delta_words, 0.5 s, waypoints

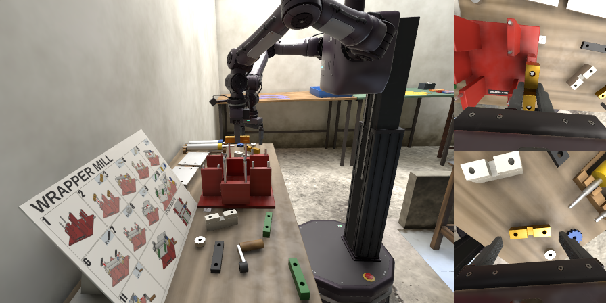R 109 379 1202, 0 100 0, -71 0 70, 105. L 28 275 905, 0 100 0, 8 0 100, 22. Base. Camera 440, -1 34 94, 100 4 0

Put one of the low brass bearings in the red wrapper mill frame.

R right 0 tipaway 0 L left 1 down 45 tipaway 0 close 13 B500500500
